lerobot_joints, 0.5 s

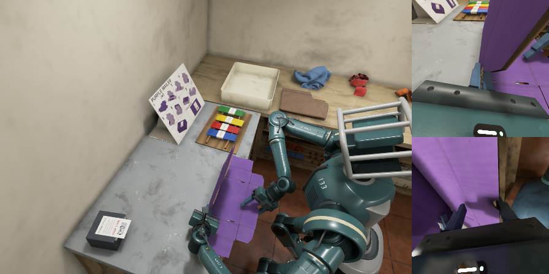R joints 92 6 -112 126 -143 74 30, 338 88 778, 53 37 -76, -78 -14 -61, 67. L joints 56 67 -68 97 -38 46 -95, 488 195 827, 24 -89 -39, -96 -15 -24, 3. Torso joints 256. Base. Camera 247 740 1803, 32 -65 -69, -89 -46 3
{"right_j1.pos": 92.3, "right_j2.pos": 5.6, "right_j3.pos": -111.5, "right_j4.pos": 125.9, "right_j5.pos": -143.2, "right_j6.pos": 73.7, "right_j7.pos": 29.5, "right_grip.pos": 61, "left_j1.pos": 55.7, "left_j2.pos": 66.6, "left_j3.pos": -68.5, "left_j4.pos": 96.9, "left_j5.pos": -37.9, "left_j6.pos": 46.5, "left_j7.pos": -94.6, "left_grip.pos": 2, "t1.pos": 255.8, "forward.pos": 0.0, "left.pos": 0.0, "turn_left.pos": 0.0}

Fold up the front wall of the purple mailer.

{"right_j1.pos": 94.7, "right_j2.pos": 8.6, "right_j3.pos": -105.6, "right_j4.pos": 118.0, "right_j5.pos": -118.5, "right_j6.pos": 64.1, "right_j7.pos": 16.1, "right_grip.pos": 61, "left_j1.pos": 59.6, "left_j2.pos": 64.9, "left_j3.pos": -72.1, "left_j4.pos": 93.5, "left_j5.pos": -36.2, "left_j6.pos": 50.3, "left_j7.pos": -90.3, "left_grip.pos": 0, "t1.pos": 255.9, "forward.pos": 0.0, "left.pos": 0.0, "turn_left.pos": 0.0}
